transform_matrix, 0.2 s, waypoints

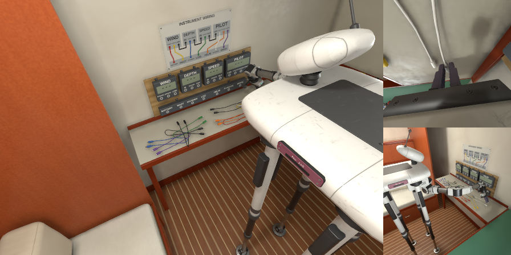R 809 -394 839, 8 -50 -86, 99 17 -1, 11. Base. Camera -189 524 1705, 69 -24 -68, -42 -90 -11
matrix: -0.152 0.985 0.080 0.809 0.850 0.172 -0.497 -0.394 -0.504 -0.008 -0.864 0.839; gripper: 0.011
base: 0.000 0.000 0.000

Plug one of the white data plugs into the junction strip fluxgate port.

matrix: -0.235 0.962 0.136 0.802 0.821 0.272 -0.502 -0.366 -0.520 -0.007 -0.854 0.879; gripper: 0.000
